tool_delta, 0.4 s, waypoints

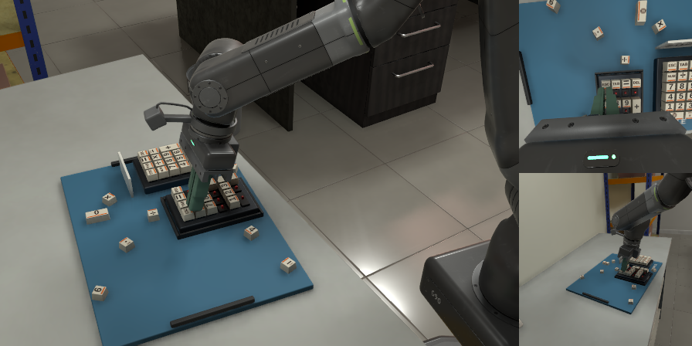R -105 624 754, -24 97 -10, -39 0 92, 3. Base. Camera 685, 0 60 80, 100 1 0

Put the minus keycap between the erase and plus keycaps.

R476455492516500439524 B500500500
